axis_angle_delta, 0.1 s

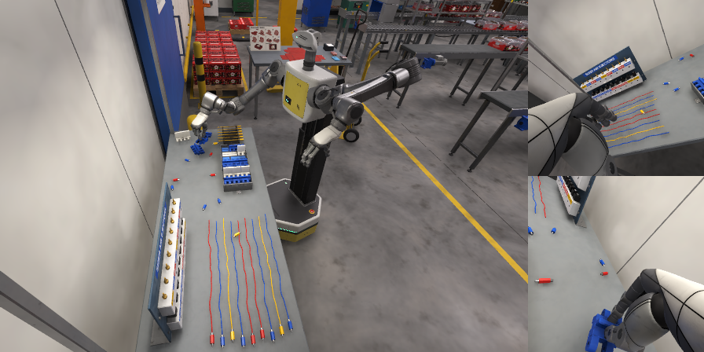R 673 -158 156, 1 0 -100, 94 35 1, 0, tips 17 39 134, 20 57 135, 7 48 68, -11 47 60. L 405 540 403, 0 0 -100, -100 0 0, 104, tips 9 10 133, 25 -112 135, 6 -113 135, -11 -113 131. Base. Camera 1055 1142 1066, -41 -61 -68, -86 51 5

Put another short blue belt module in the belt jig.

right position: -2.0 2.7 -0.1; rotation: 0.07 0.01 1.00 10.0; thumb: 0.2 1.9 -0.7; index: 0.1 -1.9 -0.9; middle: 0.0 0.0 0.0; ring: 0.0 0.0 0.0
left position: 0.0 0.0 0.0
base: 0.0 0.0 0.0
